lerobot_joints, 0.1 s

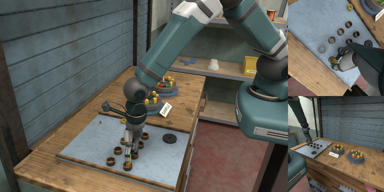R joints -35 41 102 37 123, 475 319 53, -3 60 -80, 4 -80 -60, 0, tips 16 41 123, 18 63 108, 7 43 74. Torso joints 656. Base. Camera 270 846 571, 25 -85 -46, -95 -30 3
{"j1.pos": -35.3, "j2.pos": 41.1, "j3.pos": 102.4, "j4.pos": 36.5, "j5.pos": 122.6, "grip.pos": 0, "thumb_x.pos": 15.6, "thumb_y.pos": 41.3, "thumb_z.pos": 123.1, "index_x.pos": 17.6, "index_y.pos": 63.4, "index_z.pos": 108.2, "middle_x.pos": 6.5, "middle_y.pos": 43.2, "middle_z.pos": 74.0, "t1.pos": 655.7, "forward.pos": 0.0, "left.pos": 0.0, "turn_left.pos": 0.0}

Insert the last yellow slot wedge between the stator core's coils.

{"j1.pos": -35.3, "j2.pos": 41.2, "j3.pos": 102.4, "j4.pos": 36.5, "j5.pos": 122.6, "grip.pos": 0, "thumb_x.pos": 18.2, "thumb_y.pos": 54.8, "thumb_z.pos": 117.6, "index_x.pos": 17.9, "index_y.pos": 59.9, "index_z.pos": 107.9, "middle_x.pos": 6.7, "middle_y.pos": 43.3, "middle_z.pos": 74.0, "t1.pos": 655.5, "forward.pos": 0.1, "left.pos": 0.0, "turn_left.pos": 0.0}
